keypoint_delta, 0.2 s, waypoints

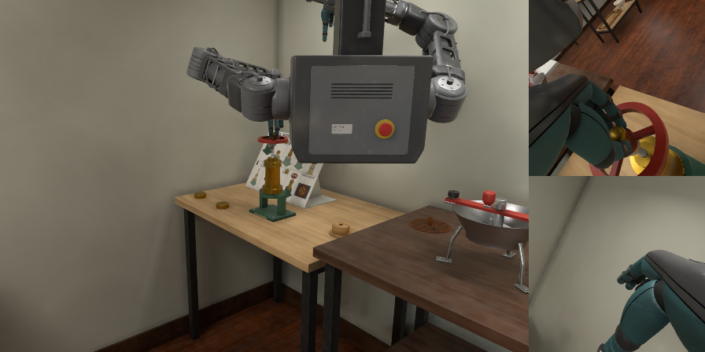R 229 -130 1642, 0 85 52, 20 -51 84, 96, tips 15 -12 123, 21 106 124, 4 106 125, -13 107 122. L 31 246 1583, 1 100 0, -14 0 99, 15, tips 18 -33 123, 23 -62 124, 5 -63 124, -10 -41 57. Base. Camera 564, 0 25 97, 100 0 0

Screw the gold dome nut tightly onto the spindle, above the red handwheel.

R500500500500500500501500499t500500500i500500500r500500500 L502500499510500486488500514t500464482i498516494m500519491r500499499 B500500500
